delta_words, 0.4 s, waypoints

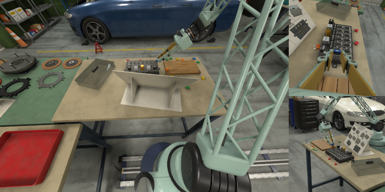R 134 473 724, -71 70 -4, -6 0 100, 28. Camera 583, 0 82 58, 100 0 0

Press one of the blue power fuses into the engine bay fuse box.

R left 11 down 16 near 1 tipleft 6 close 9
